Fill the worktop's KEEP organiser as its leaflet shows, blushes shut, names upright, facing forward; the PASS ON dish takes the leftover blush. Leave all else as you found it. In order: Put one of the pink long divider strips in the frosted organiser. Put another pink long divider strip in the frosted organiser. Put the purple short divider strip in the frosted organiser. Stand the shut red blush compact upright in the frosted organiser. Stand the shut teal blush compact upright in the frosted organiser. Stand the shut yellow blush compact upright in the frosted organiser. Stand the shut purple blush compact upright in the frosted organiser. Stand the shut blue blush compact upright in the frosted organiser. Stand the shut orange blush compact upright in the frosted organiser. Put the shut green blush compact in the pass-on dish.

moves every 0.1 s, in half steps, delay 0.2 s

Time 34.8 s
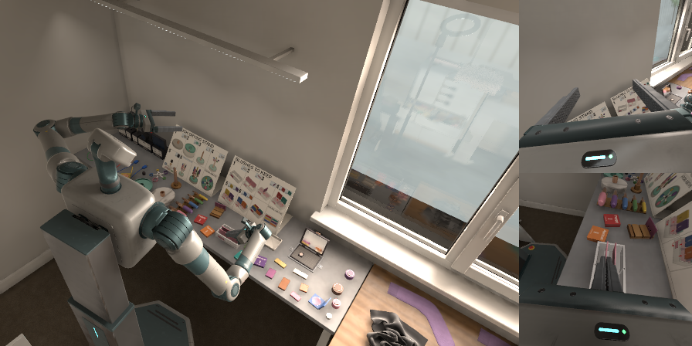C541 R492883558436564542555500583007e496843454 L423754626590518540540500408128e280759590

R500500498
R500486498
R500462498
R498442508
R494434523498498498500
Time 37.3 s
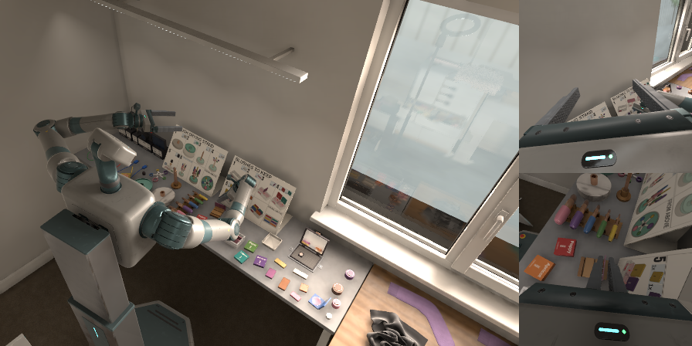C541 R476874612443579524539500592013e492820513 L423754626590518540540500408128e280759589

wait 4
R503512496500502500511
R503526496
R503536494
R501534496502502500500
R500522498
hold
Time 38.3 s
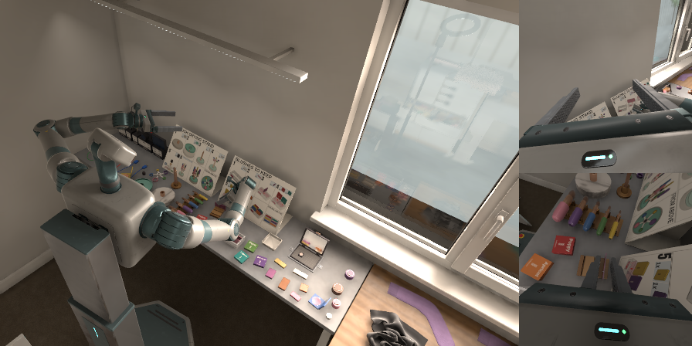C541 R477878611444579524540500592024e492820513 L423754626590518540540500408128e280759589

hold
hold
hold
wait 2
R501498496500500500476
hold
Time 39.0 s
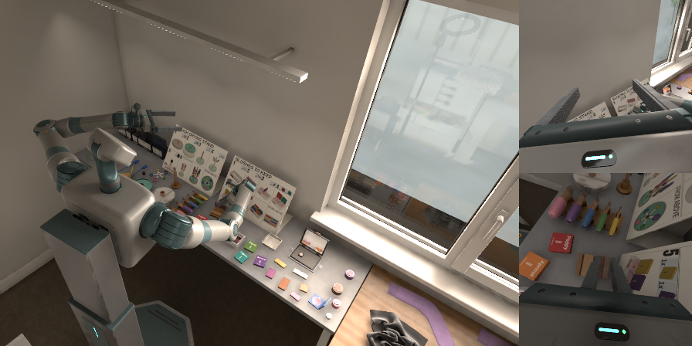C541 R477881611444579525541500591024e491821512 L423754626590518540540500408128e280759589

hold
hold
R501486496
R501464496
R501444494502498500500
R502436490504494499500
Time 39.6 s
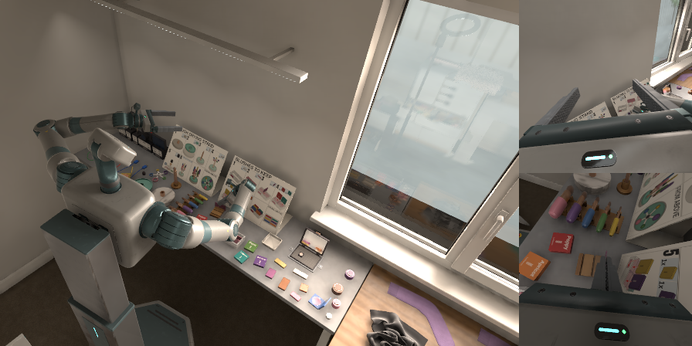C541 R477880611444579525541500591002e491821512 L423754626590518540540500408128e280759589

R505446485512486492500
R507462483521472484500
R508478479531460477500
R508484477535452474500
R509488475536450472500
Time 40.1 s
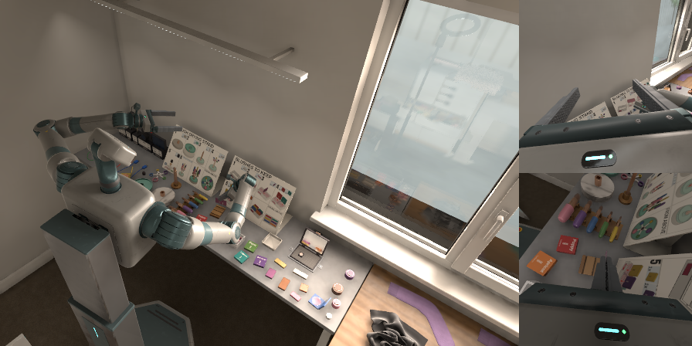C541 R478869610446580526533491594002e494822509 L423754626590518540540500408128e280759589

R509488475536450470500
R511492474534450470500
R511492474532450470500
R511492474530450471500
R511492474530450469500
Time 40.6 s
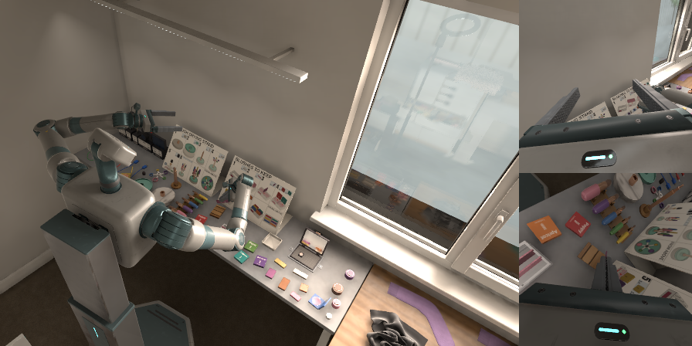C541 R480867605455584530490462592002e499825501 L423754626590518540540500408128e280759589

R509494473528448469500
R509492473528448469500
R511492474526448468500
R512494472524448468500
R511494474523448466500
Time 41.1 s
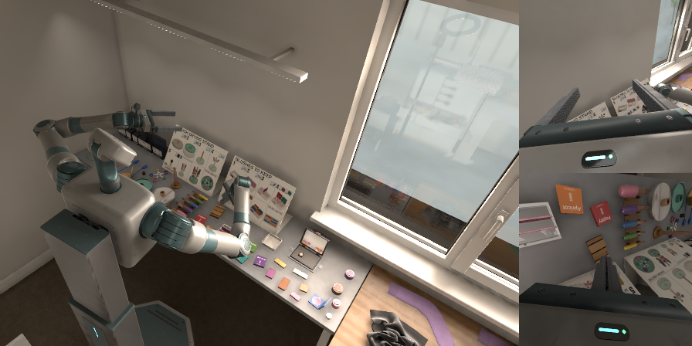C541 R482865599464587534441451565002e507825492 L423754626590518540540500408128e280759589

R511494474522448468500
R511494474521446467500
R512494472521446467500
R511494474519446465500
R511494474517446465500
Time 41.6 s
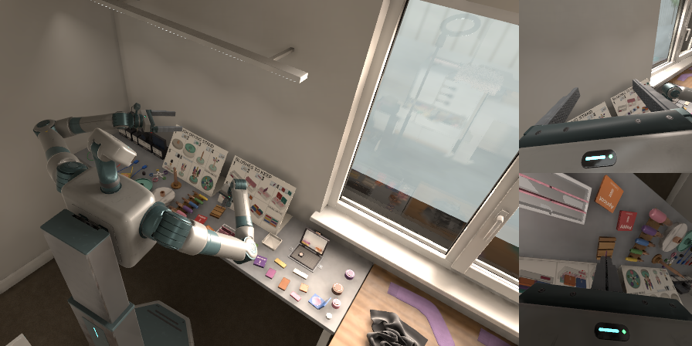C541 R484864593473589536410463525002e515822485 L423754626590518540540500408128e280759589

R511494474517446465500
R509494473515446464500
R512496472513446464500
R511496474513446464500
R511494474511446463500
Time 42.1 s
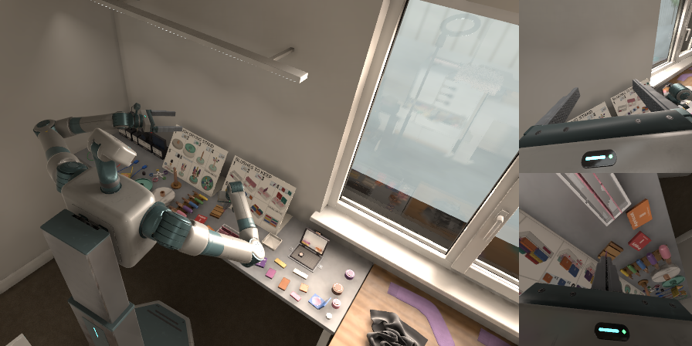C541 R487864588482590539402488484002e521819481 L423754626590518540540500408128e280759589

R509494473511446463500
R509496473509446463500
R512496472507446463500
R511494474506446460500
R511494474504446460500
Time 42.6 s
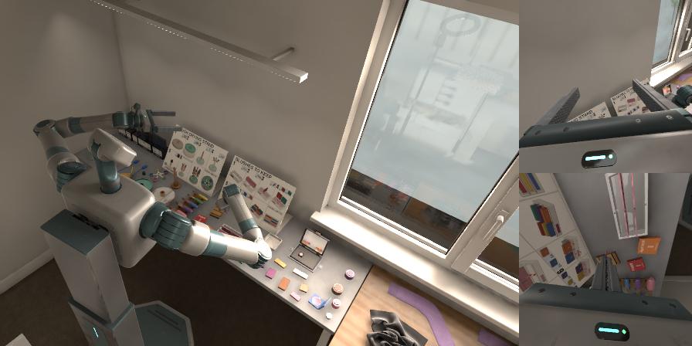C541 R489863582492591541419518445002e527814477 L423754626590518540540500408128e280759589

R511496474503446462500
R511496474501446462500
R510498471501446462500
R512496472500446459500
R510498471497446461500e520466500
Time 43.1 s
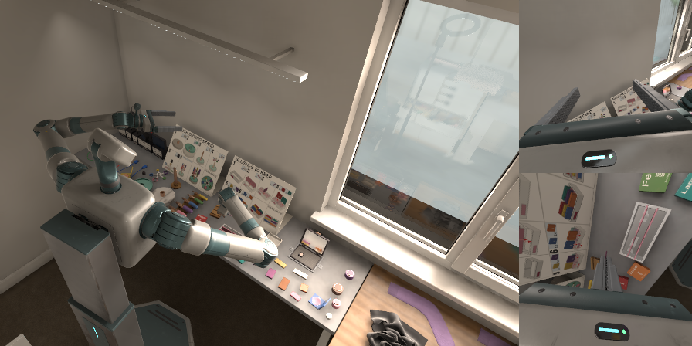C541 R491862577502590543458540418002e533807474 L423754626590518540540500408128e280759589

R509498473495448460500
R511498474495448460500
R511498474493448460500
R512498472491448460500
R509496473491448460500
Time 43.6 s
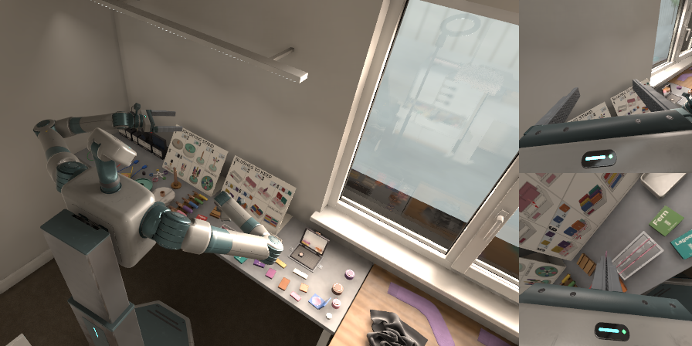C541 R494862571513589544510544410002e537800474 L423754626590518540540500408128e280759589

R509498473489448459500
R509500473489448459500
R511502476488448459500
R510502478488450459500
R508508479487456463500
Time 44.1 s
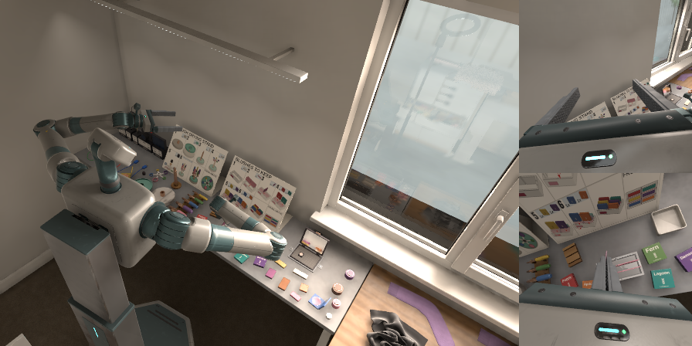C541 R496862565522586545557526422002e540795474 L423754626590518540540500408128e280759589

R508520479489466471500
R505528483493478482500
R504530489
R501522494
R501512496
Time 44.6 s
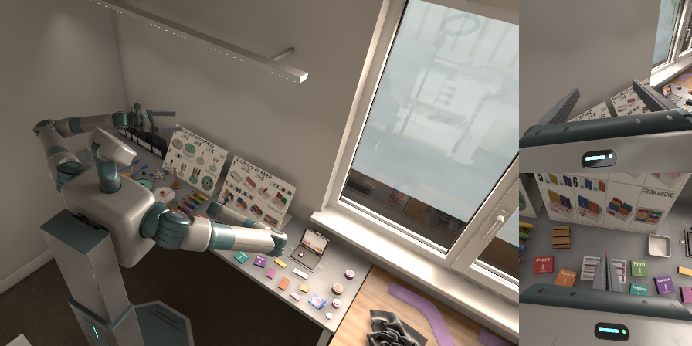C541 R498866560530584546583501444002e541793475 L423754626590518540540500408128e280759589

R498504498500500500500
hold
hold
hold
hold
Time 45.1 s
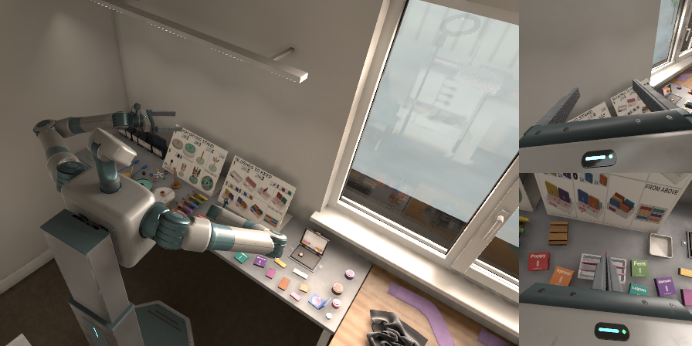C541 R498869560530584546583500445002e541794475 L423754626590518540540500408128e280759589

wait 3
R498498500
hold
hold
R500498498
hold
hold
R500508498
R500518498500500498500
R498522498
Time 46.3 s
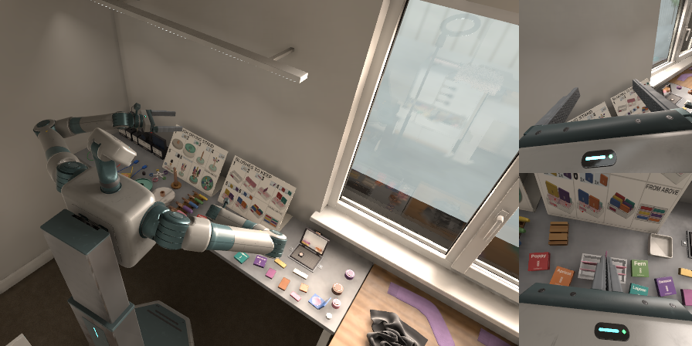C541 R498869560530584546583500445002e541794475 L423754626590518540540500408128e280759589

R498518500
R500512500
R502508500
R502504500
R502504500502500500500
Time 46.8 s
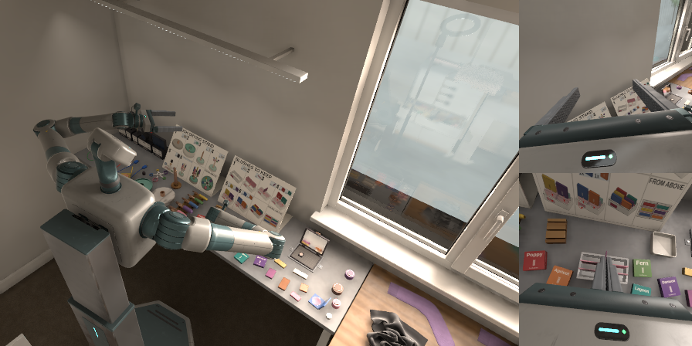C541 R498873561531583546583500445002e539796476 L423754626590518540540500408128e280759589

R502508500505500497500
R500510498507500495500
R498510498509500496500
R497506495509500496500
R499504496507500495500
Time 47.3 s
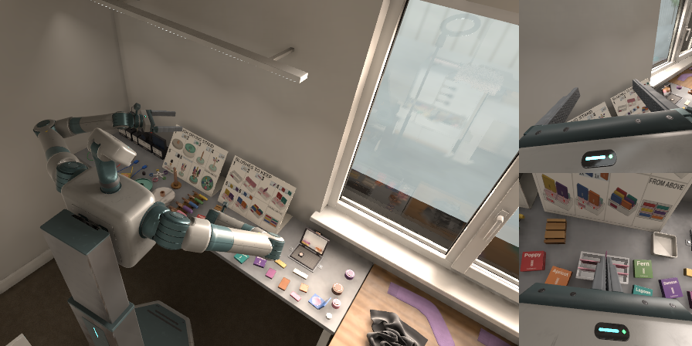C541 R498874561532581548583500445002e539797475 L423754626590519540540500408128e280759589

R499502496
hold
hold
hold
hold
hold
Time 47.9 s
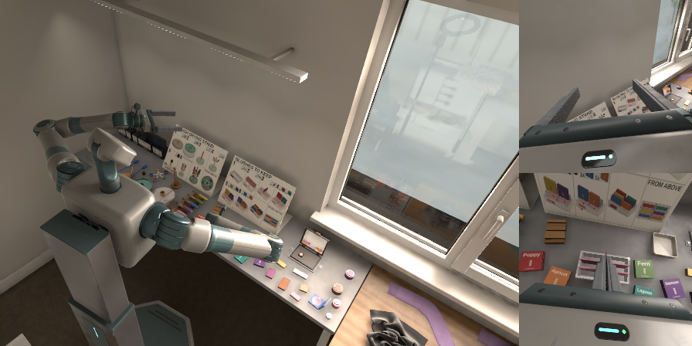C541 R498875560534579551583500445002e538800474 L423754626590518540540500408128e280759589

R502498498
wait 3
R501510496
R501520496
R501530496
R498530498
